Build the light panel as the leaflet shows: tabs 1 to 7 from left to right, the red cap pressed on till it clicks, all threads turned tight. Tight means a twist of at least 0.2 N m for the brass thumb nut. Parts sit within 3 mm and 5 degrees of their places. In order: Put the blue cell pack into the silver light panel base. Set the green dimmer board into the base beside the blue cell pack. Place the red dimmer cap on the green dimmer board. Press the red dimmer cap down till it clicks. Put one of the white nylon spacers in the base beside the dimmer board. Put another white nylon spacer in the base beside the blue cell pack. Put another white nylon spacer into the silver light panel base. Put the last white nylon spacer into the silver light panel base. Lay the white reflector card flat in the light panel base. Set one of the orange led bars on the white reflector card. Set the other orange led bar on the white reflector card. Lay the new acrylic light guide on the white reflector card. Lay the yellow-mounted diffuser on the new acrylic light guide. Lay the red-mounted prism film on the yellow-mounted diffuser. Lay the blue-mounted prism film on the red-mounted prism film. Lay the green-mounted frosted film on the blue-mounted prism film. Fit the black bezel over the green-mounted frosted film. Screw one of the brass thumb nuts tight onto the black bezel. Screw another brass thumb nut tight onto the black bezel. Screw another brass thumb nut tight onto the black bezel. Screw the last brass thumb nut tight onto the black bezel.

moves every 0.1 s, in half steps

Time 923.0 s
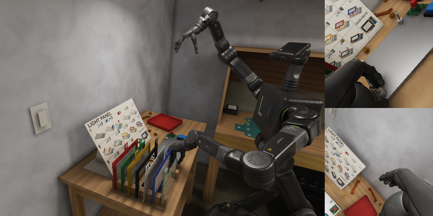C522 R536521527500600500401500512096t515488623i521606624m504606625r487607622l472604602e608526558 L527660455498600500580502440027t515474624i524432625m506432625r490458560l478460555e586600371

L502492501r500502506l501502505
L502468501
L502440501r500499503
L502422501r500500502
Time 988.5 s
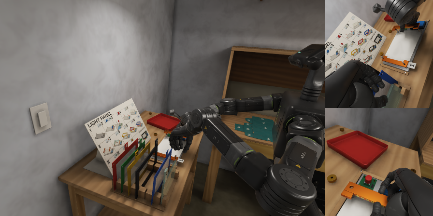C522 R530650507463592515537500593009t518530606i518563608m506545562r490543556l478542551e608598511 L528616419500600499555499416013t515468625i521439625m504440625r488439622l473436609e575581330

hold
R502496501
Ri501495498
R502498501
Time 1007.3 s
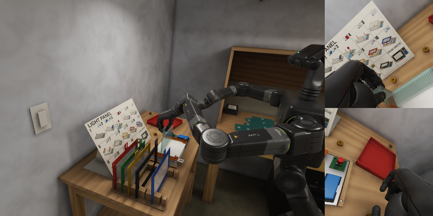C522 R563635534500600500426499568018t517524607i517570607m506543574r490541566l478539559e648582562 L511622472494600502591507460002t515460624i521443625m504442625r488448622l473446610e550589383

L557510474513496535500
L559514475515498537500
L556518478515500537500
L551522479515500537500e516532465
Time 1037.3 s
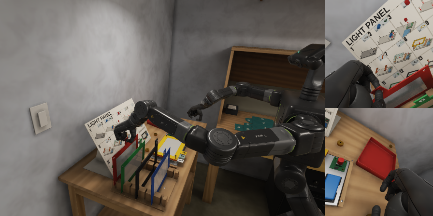C522 R563635534500600501426499568018t517524607i517570607m506543574r490541566l478539559e648582562 L464618428500600500593500464000t517462606i519449608m506456563r491459558l479459552e551582374

R504498501 L532444563506500514500
L544472595508498517500
L550490611507496519500r500499499e497508520
L551496614507496519500e496510528
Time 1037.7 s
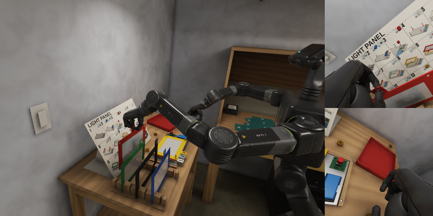C522 R563635534500600501426499568018t517524607i517570607m506543574r490541566l478539559e648582562 L471608443488599505593513465000t517462606i519449608m506455563r490458557l478458551e551581375

L553498614509496521500e494510538
L557500609510496524500
L564506605513498527500
L569512588516498531500
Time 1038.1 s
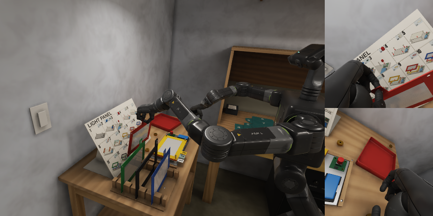C522 R563635534500600501426500568018t517524607i517570607m506543574r490541566l478539559e648582562 L481609465473596511590529468000t517462606i519449608m506455563r490458556l478458551e550585381

L572520570517498536500
L572524549516498538500
L569526534516498538500e509548496
L567528521518498538500
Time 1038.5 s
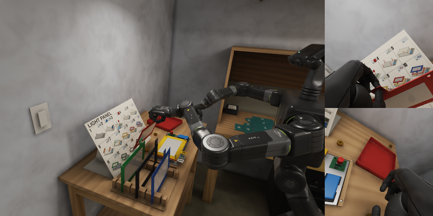C522 R563635534500600500426499568018t517524607i517570607m506543574r490541566l478539559e648582562 L494613477451585520580553474000t517462606i519449608m506455563r490458556l478458551e551594382

L565530514518498538500
L564530507518498538500
L564530501516500540500
L561532496516500540500
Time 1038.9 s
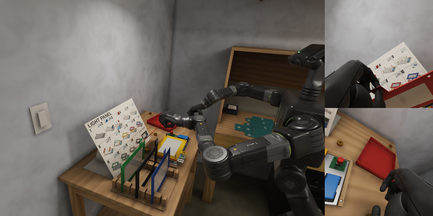C522 R563635534500600500426499568018t517524607i517570607m506543574r490541566l478539559e648582562 L505619479431566529564575482000t517462606i519449608m506455563r490458556l478458551e555605381

L560534492516500540500e523552498
L560536492518500538500e524550503
L560534492518500538500e525550509
L560536494518498538500e527552514
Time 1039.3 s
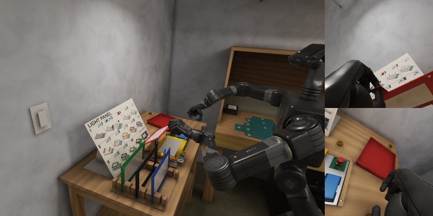C522 R563635534500600500426499568018t517524607i517570607m506543574r490541566l478539559e648582562 L516625478417543535543590492000t517462606i519449608m506455563r490458556l478458551e560616381

L560534494516498540500e526548520
L558534493516500540500
L558534491516500540500
L558534493518500540500
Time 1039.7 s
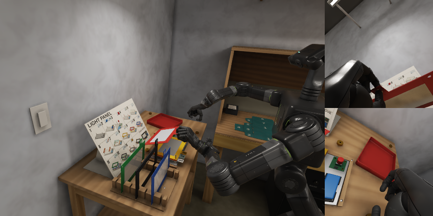C522 R563635534500600500426500568018t517524607i517570607m506543574r490541566l478539559e648583562 L526630477410520538522598501000t517462606i519449608m506455563r490458556l478458551e565625384

L558534493518498540500t503484490i504516487r500499500
L555532495517500536500e539546532
L549530495514500533500e544548527
L535520495510500524500e537538516
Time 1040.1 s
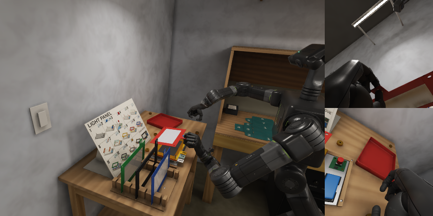C522 R563635534500600500426499568018t517524607i517570607m506543574r490541566l478539559e648582562 L538637476408490538494599514000t517462606i519449608m506455563r490457556l478458551e572634390

L518510495
L505500497
hold
hold
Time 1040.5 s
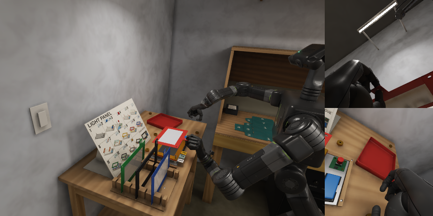C522 R563635534500600500426499568018t517524607i517570607m506543574r490541566l478539559e648582562 L540638476409484538489598516000t517462606i519449608m506455563r490457556l478458551e575636391

hold
hold
L501498496501500502500
L499498496
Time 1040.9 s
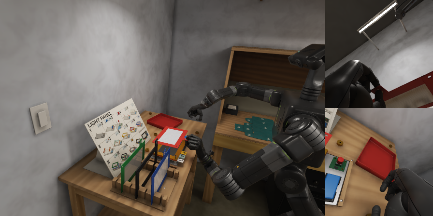C522 R563635534500600500426499568018t517524607i517570607m506543574r490541566l478539559e648582562 L540638475409483538489598516000t517462606i519449608m506455563r490457556l478458551e575636391

hold
hold
hold
L502510499499498496500e511510497
L502524499496498491500e522522494
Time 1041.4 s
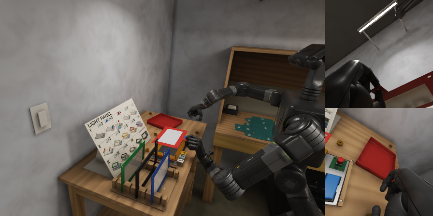C522 R563635534500600500426499568018t517524607i517570607m506543574r490541566l478539559e648582562 L540639475409485537490598516000t517462606i519449608m506455563r490457556l478458551e575637391

L504534499497498487500e526524495
L502530499497500487500
L502518499
hold
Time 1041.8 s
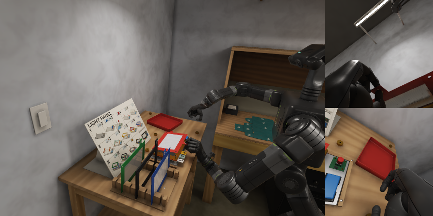C522 R563635534500600500426499568018t517524607i517570607m506543574r490541566l478539559e648583562 L540645475408492537497599514000t517462606i519449608m506455563r490457556l478458551e579640390

L502500499
hold
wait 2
L502506499501500502500
L502512499
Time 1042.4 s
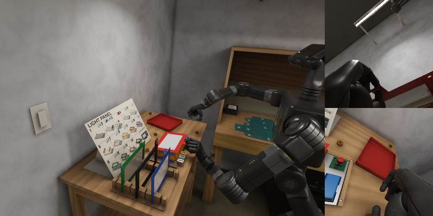C522 R563635534500600500426499568018t517524607i517570607m506543574r490541566l478539559e648583562 L540645475408492537497599514000t517462606i519449608m506455563r490457556l478458551e579640390

L502516499501500504500
L502516499
L502516499501500502500
L502516499
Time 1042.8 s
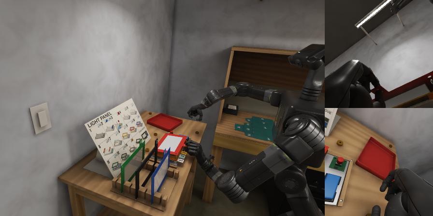C522 R563635534500600500426499568018t517524607i517570607m506543574r490541566l478539559e648583562 L540649476408490537495599515000t517462606i519449608m506455563r490457556l478458551e581642392

L501512498499500498500
L501512498496500491500
L501510498494500484500t503484491i504516486
L501510498491500479500
